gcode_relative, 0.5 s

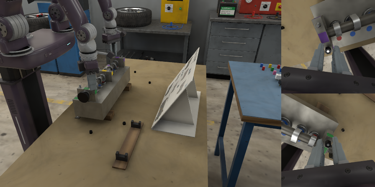R 407 -207 195, 0 0 -100, 61 -79 0, 22. L 351 193 194, 0 0 -100, -50 -86 0, 22. Base. Camera 807 -970 627, -21 85 -49, 97 24 0

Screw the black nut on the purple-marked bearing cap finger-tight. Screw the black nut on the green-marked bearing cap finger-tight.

T1 G91 G1 X0.0 Y0.3 Z-0.6 A0.0 B0.1 C-4.0 S0.1
T2 G91 G1 X0.6 Y-0.6 Z0.3 A0.1 B0.0 C-6.4 S0.1
